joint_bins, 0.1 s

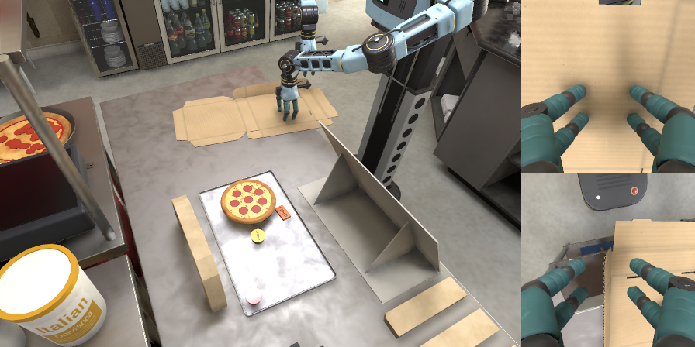R joints 57 74 -95 135 59 -62 -15, 297 -205 82, 4 16 -99, 16 97 17, 47, tips 19 -32 131, 19 31 131, -19 31 131, -19 -32 131. L joints 62 -5 -92 50 67 -73 -41, 478 -47 18, 0 0 -100, 18 98 0, 46, tips 19 31 132, 19 -32 131, -19 -31 131, -19 31 131. Torso joints 839. Base. Camera 1046 867 811, -30 -61 -73, -90 44 0

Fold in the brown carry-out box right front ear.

128 128 128 128 128 127 129 108 128 128 128 128 128 128 128 128 128 128 128 128 128 128 128 128 128 128 128 104 128 128 128 128 128 128 128 128 128 128 128 128 128 128 128 128
